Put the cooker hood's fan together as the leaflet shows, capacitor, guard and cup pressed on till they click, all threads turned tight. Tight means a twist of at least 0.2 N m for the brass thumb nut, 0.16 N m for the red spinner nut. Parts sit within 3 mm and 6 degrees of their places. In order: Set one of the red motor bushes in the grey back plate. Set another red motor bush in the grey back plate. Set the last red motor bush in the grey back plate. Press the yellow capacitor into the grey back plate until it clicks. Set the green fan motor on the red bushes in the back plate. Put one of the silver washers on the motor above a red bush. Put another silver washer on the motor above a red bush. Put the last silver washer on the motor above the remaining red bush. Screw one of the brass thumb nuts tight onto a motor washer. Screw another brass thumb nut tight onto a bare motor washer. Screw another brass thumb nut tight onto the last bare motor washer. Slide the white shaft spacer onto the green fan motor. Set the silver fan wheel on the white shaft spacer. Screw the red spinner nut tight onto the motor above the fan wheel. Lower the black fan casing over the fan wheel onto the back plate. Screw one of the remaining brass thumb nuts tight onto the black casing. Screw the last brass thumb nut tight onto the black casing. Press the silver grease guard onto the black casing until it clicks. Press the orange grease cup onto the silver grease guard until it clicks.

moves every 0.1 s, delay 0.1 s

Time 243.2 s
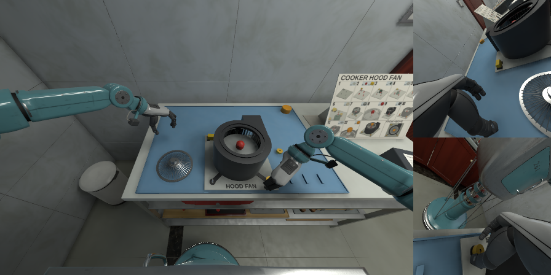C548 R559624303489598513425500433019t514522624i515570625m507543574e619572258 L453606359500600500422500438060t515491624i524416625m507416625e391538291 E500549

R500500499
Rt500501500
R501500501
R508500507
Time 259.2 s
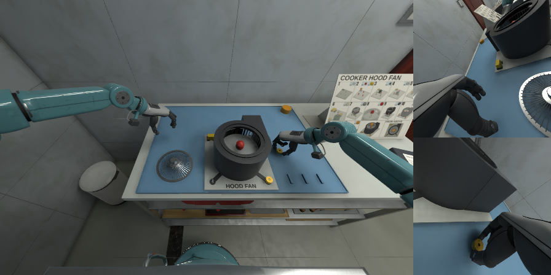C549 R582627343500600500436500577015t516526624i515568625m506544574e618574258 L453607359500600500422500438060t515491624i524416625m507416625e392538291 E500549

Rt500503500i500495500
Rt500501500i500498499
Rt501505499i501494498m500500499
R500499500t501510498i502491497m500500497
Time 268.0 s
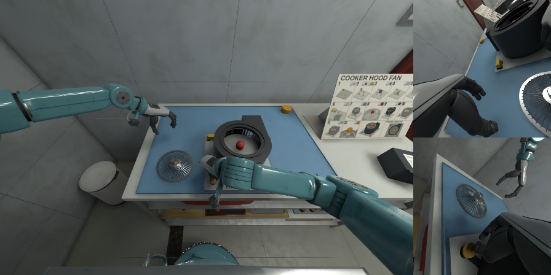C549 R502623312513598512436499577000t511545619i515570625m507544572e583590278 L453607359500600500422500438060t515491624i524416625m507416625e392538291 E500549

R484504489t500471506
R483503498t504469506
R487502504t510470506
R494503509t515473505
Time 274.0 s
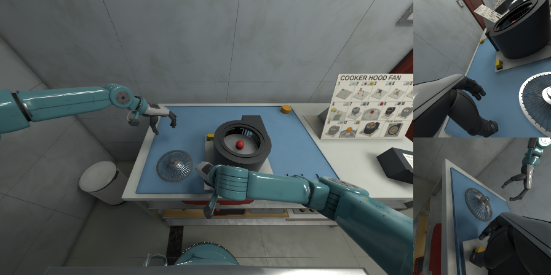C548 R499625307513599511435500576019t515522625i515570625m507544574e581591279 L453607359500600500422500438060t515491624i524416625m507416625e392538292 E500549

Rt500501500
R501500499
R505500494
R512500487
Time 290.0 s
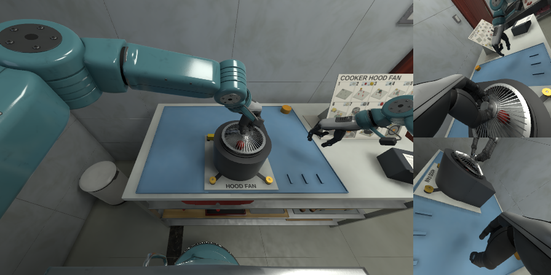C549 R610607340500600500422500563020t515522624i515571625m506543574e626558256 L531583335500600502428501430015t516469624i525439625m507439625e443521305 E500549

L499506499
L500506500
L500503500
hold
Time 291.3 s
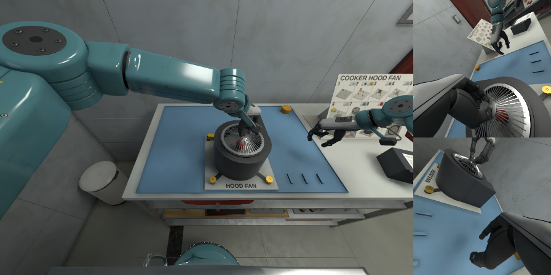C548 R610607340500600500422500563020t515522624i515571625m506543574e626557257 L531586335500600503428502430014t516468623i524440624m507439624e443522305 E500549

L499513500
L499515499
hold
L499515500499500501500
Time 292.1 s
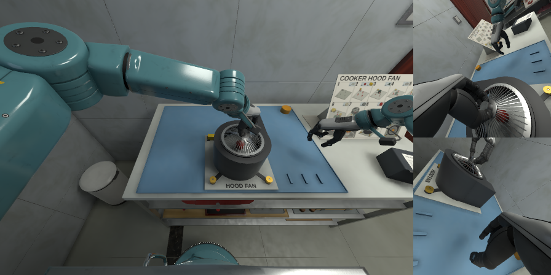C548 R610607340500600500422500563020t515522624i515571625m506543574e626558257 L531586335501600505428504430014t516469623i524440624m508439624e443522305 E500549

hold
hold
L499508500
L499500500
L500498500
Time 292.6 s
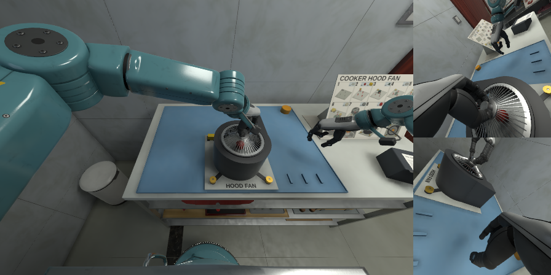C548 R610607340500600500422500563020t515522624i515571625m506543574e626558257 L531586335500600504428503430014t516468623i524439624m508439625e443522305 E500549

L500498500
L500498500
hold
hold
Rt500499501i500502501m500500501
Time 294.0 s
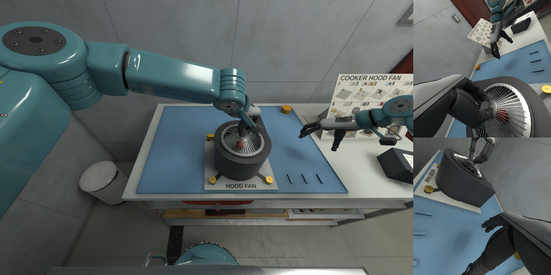C549 R610607340500600500422500563096t515488623i524605624m506605625e626557256 L531586334499600503428502430015t516468623i524439625m508438625e443522305 E500549

L500500500
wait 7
R498495502500501500500t500503501i500493501m500496500 L500499500t503473489i498513495m498514493
R495491507500504500500t500509501i500488501m500491500 L500497500t501492498i499504499m499504498
R487490519500511500500t500511501i500486500m500488500 Lt500501500i500499500m500499500
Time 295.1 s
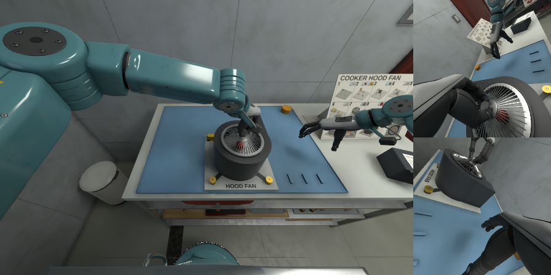C549 R610605340500600500423500564096t515489623i524601625m506604625e626557257 L531586334499600503428502430015t516469623i524439625m508438625e443522305 E500549

R479492530500519500500t500512500i500489500m500488500 L499497500t500501500i499499500
R472497539500525500500t500511500i500495500m500489500 L499497500t500501500i500498500m501498500
R468503544500528500500t500505500i500497500m500498500 L500498500t500501500i500498500m500498500
R467508546500529500500t501515500i499492500m500493499 L500498500t500506500i500494500m500493500
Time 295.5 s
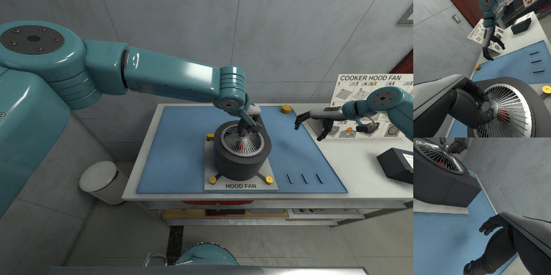C548 R602603352500600500441500581072t515503624i524588625m506591625e623559263 L531585334499600503428502430020t516471624i524436625m508436626e443522305 E500549

R467510546501529500500t500503500i500499500m500499500 L500497500t499507500i500492500m499492500
R468513545501528499500t501513499i500495500m500492499 L500496500i500495500m499495500
R470517543501527499500t500495500i500503500m500500501 L499494500m499498500
R475520536501523499500i500503500 L497491500m499500500
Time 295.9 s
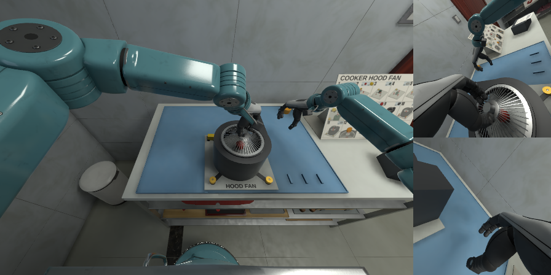C548 R588607371500600499480501598058t515512624i524584625m506586625e610563278 L531584334499600503428502430033t515477624i524429625m507429625e443521305 E500549

R481520526501517500500 L492489499
R489517515500510500500m500501500 L477490498500501500500
R495513507500505499500 L461492499e462492497
R498507502 L449496499499501500500e452494494
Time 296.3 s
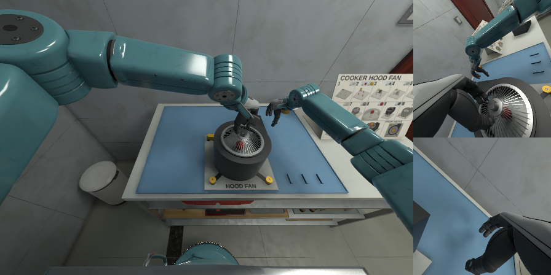C549 R579615383500600500505500600064t515507624i524587625m506586626e596566289 L526580334499600503428502431034t515478624i524429625m507428626e437519304 E500549

L443500498499502500500e444498490
L441503498499502500500e443501486
R500501500 L440505498
L441505498499501501500
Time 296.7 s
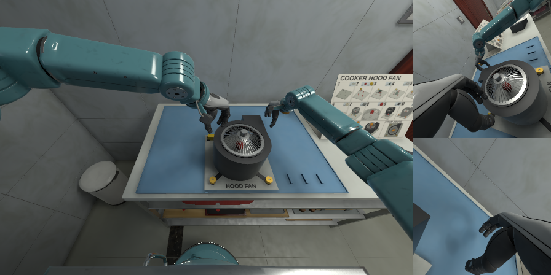C548 R579617384501600500507500600065t515507624i524587625m506587626e595567289 L503579334500600503426502432035t515478624i524429625m506428626e414517300 E500549

L441507498499502501500
L441508498e453509471
L441508498499501500500e457509468
L441508498499501500500e460511465
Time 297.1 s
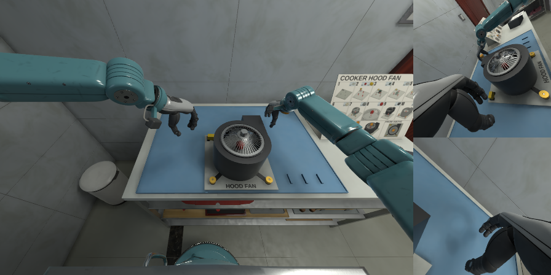C549 R579617384501600500507500600065t515507624i524587625m506587626e595567289 L474582333500600502425501434035t515478624i524429625m506428626e387522286 E500549

L442509498499502500500e464514464
L441510498499502501500e469514464
L441511499e474515465
L442511499499501501500e477515464
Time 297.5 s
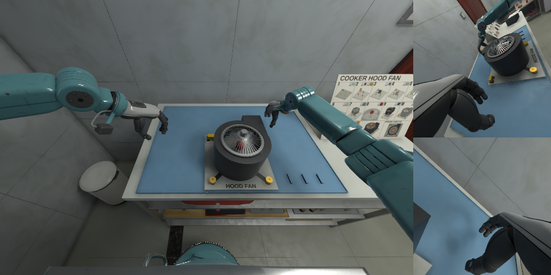C548 R579617384501600500507500600065t515507624i524587625m506587626e595567289 L451586332500600501424501436035t515478624i524429625m506428626e376527273 E500549

L443512498499502500500e481514466
L443513498e486512470
L445516498500502501500
L453516499
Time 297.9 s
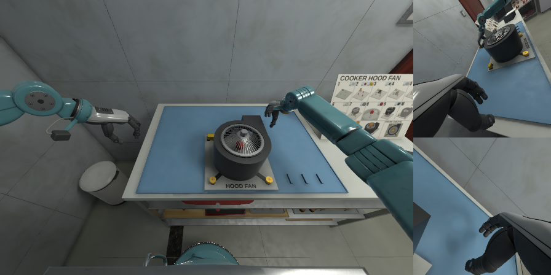C548 R579617384501600500507500600065t515507624i524587625m506587626e595567289 L426591332501600500423501437035t515478624i524429625m506428626e367533259 E500549

L463515499500501501500
L476513500
L487510500
L495506500
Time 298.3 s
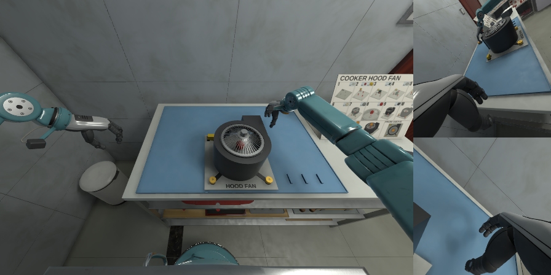C549 R579617384501600500507500600065t515507624i524587625m506587626e595567289 L410598331500600500421500438035t515478624i524429625m506428626e365537252 E500549

hold
hold
hold
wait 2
B504494500
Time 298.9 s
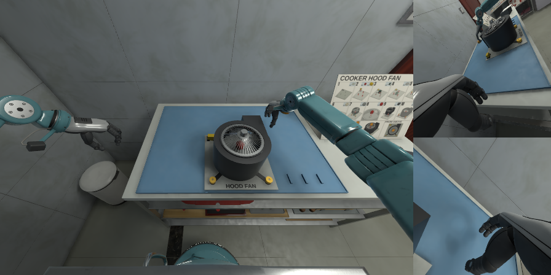C549 R579617384501600500507500600065t515507624i524587625m506587626e595567289 L409599331500600500421500438035t515478624i524429625m506428626e365537252 E500549

B511483500
B518471500
B524462501
B528455501
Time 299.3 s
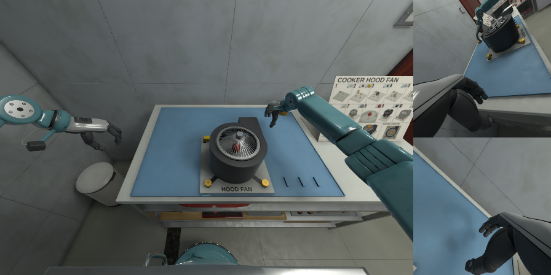C548 R579617384501600500507500600065t515507624i524587625m506587626e598567291 L409599331500600500421500438035t515478624i524429625m506428626e367537254 E500549

B531451501
B532450500
B531452500
B527457501
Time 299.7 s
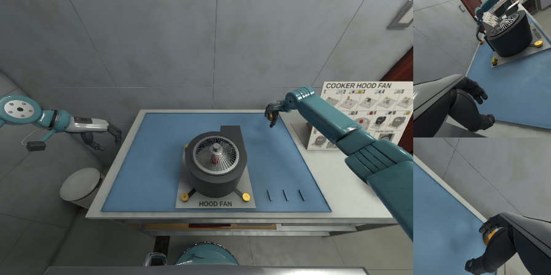C549 R579617384501600500507500600065t515507624i524587625m506587626e597567291 L409599331499600500421500438035t515478624i524429625m506428626e367537254 E500549

B522465501
B516474500
B509485500
hold
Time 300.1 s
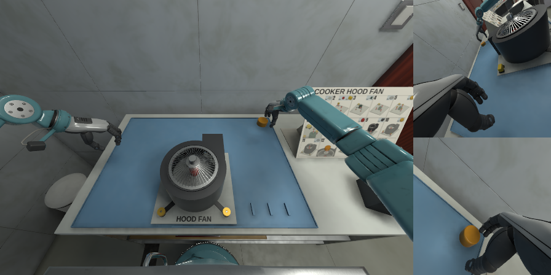C549 R579617384501600500507500600065t515507624i524587625m506587626e595567289 L409599331499600500421500438035t515478624i524429625m506428626e364537252 E500549

hold
hold
hold
hold
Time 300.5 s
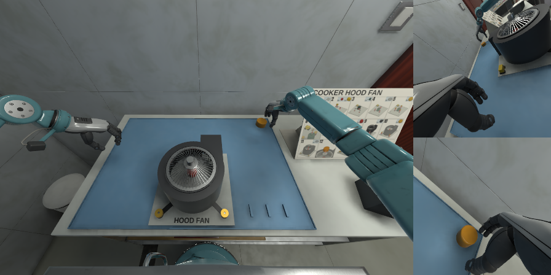C548 R579617384501600500507500600065t515507624i524587625m506587626e595567289 L409599331500600500421500438035t515478624i524429625m506428626e365537253 E500549

hold
hold
R497498503500502500500
R494497507500504500500
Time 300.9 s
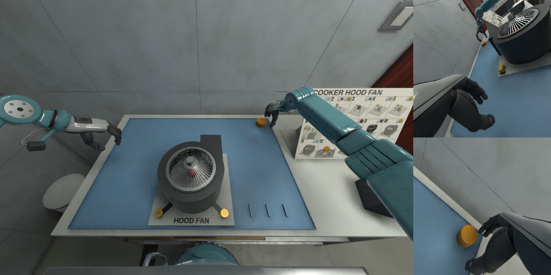C548 R579617384501600500507500600065t515507624i524587625m506587626e595567290 L409599331500600500421500438035t515478624i524429625m506428626e365537253 E500549

R489499513500507500500
R486502516500509500500
R489505513500508500500
R494505508501505500500
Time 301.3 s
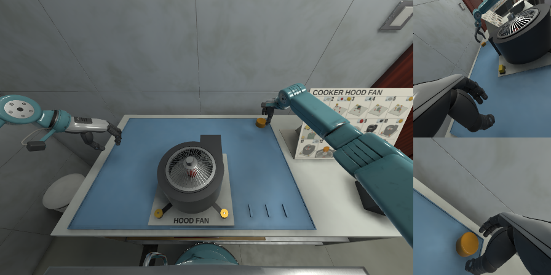C549 R574617390500600499518500598065t515507624i524587625m506587626e585565295 L409599331499600500421500438035t515478624i524429625m506428626e365537252 E500549

R497503503
R499501501
R500500500500500500500
hold
R500500500
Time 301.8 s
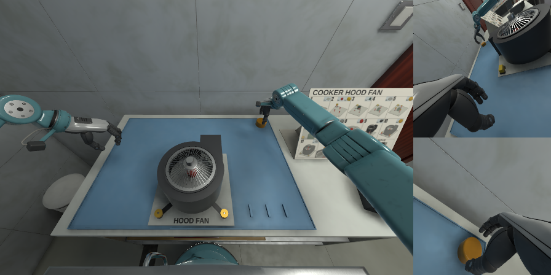C549 R573618391500600500521500598065t515507624i524587625m506587626e584565296 L409599331500600500421500438035t515478624i524429625m506428626e365537252 E500549

R500503500
R500507500
R500510500
R500511500
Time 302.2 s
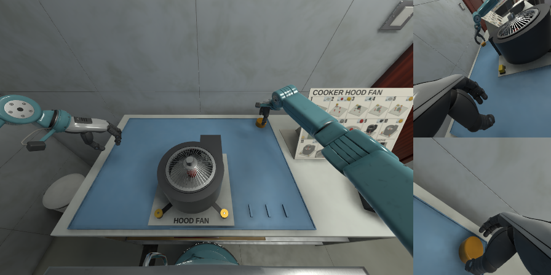C549 R573621391500600500521500598065t515507624i524587625m506587626e583566296 L409599331500600500421500438035t515478624i524429625m506428626e365537252 E500549

R500510500
R500509500
R500507500
R500505500
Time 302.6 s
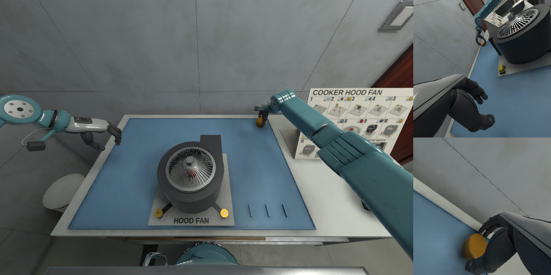C549 R573624391500600500521500598065t515507624i524587625m506587626e582567296 L409599331500600500421500438035t515478624i524429625m506428626e365537252 E500549

R500503500
R500502500
hold
hold
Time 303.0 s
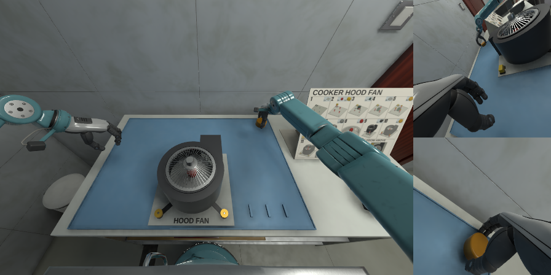C549 R573626391500600500521500598065t515507624i524587625m506587626e581568296 L409599331500600500421500438035t515478624i524429625m506428626e365537252 E500549

Rt500503500i500497500m500497500
Rt500505500i500495500m500495500
Rt500505500i500495500m500495500
Rt500505500i500495500m500495500
Rt500504500i500495500m500495500
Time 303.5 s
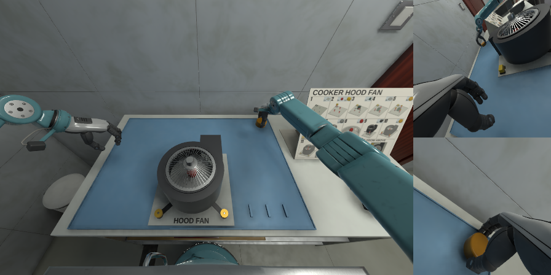C549 R573626391500600500521500598055t515511624i524582625m506582626e581568296 L409599331500600500421500438035t515478624i524429625m506428626e365537252 E500549

Rt500504500i500495500m500495500
Rt500504500i500495500m500495500
Rt499500500i500499500m500499500
Rt500513498i500495499m500495498
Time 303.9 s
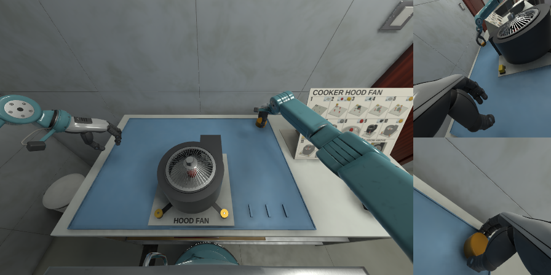C549 R573626391500600500521500598049t515513625i524577625m506577626e581568296 L409599331500600500421500438035t515478624i524429625m506428626e365537252 E500549

Rt502525495i499490498m500489496
Rt503534491i499485497m500485495
Rt503531492
Rt503532492i498482497m500483496
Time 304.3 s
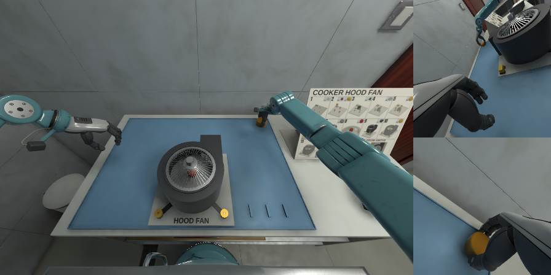C549 R573626391500600500521500598044t515517624i524576625m506576625e581568296 L409599331500600500421500438035t515478624i524429625m506428626e365537252 E500549

hold
Rm499483495
hold
Re503495501
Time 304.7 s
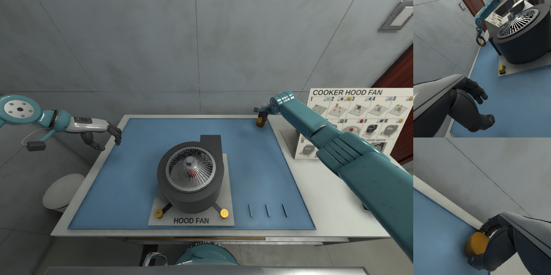C549 R573626391500600500521500598044t516517624i524575625m506575625e581568296 L409599331500600500421500438035t515478624i524429625m506428626e365537252 E500549

Re505490502
Re505489503
Re504489503
Re504489503
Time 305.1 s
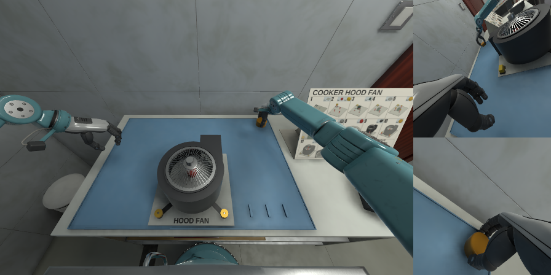C549 R573626391500600500521500598044t516517624i524575625m505575625e583563297 L409599331500600500421500438035t515478624i524429625m506428626e365537252 E500549

Re503489503
Re502489503
hold
hold
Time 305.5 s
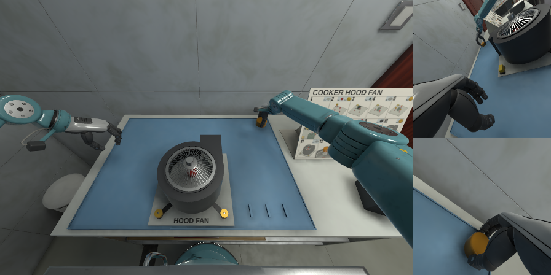C549 R573626391500600500521500598044t516517624i524575625m505575625e584559298 L409599331500600500421500438035t515478624i524429625m506428626e365537252 E500549

hold
R500493499e505493500
R497485497
R487477487500499500500
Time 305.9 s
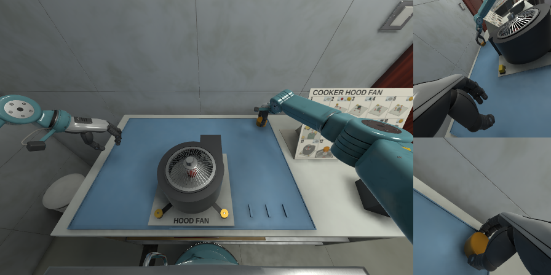C549 R573622390500600500521500598044t516517624i524575625m505575625e586557298 L409599331500600500421500438035t515478624i524429625m506428626e365537252 E500549

R475472476500497500500
R467470467500496500500
R462470462499496501500
R459472460499496501500e515485494
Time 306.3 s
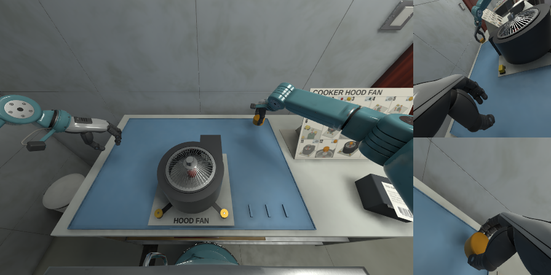C548 R562612380500600501517499599044t516517624i524575625m505575625e595553294 L409599331500600500421500438035t515478624i524429625m506428626e365537253 E500549

R458473460499496500500
R458475459499496500500t502533491i498483496
R458475459499496500500
R458476459499496500500
